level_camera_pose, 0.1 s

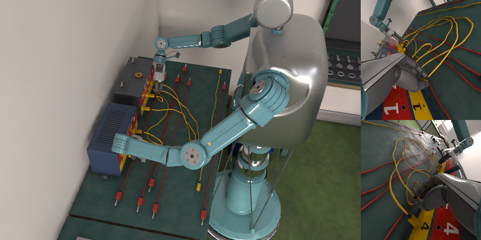R -75 1222 1339, -12 99 1, -8 0 -100, 7, tips 16 36 124, 24 57 125, 7 59 126. L -155 1222 926, -10 99 3, -28 0 -96, 7, tips 15 -34 124, 24 -56 125, 6 -58 125. Base. Camera 2048, 2 73 68, 100 -3 0
R481806585488599501492500400007t500500500i500500500m500500500 L461805481490599503472500404007t500500500i500500500m500500500 B500500500

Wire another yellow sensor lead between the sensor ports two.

R481806585488599501492500400000t501514496i499494498m499494498 L461806481490599502472499404000t501492498i499505498m500504498
